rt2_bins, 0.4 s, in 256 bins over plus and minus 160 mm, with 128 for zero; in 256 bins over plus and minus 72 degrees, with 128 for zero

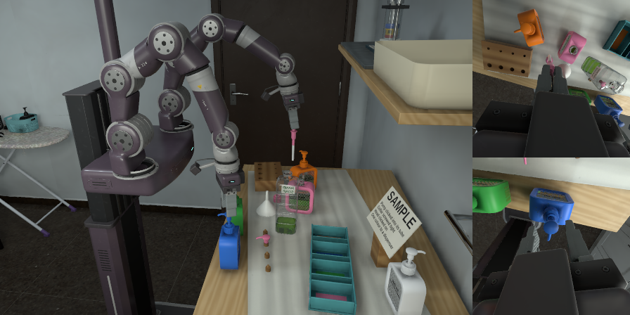R 331 -187 196, 1 0 -100, 42 -91 0, 45. L 508 201 326, 18 4 -98, 16 -99 -1, 7. Base. Camera 518 -1069 742, -16 90 -40, 99 17 -3

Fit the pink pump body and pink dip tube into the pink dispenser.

0 128 128 128 128 128 128 132 147 82 116 128 128 98 255 128 128 128
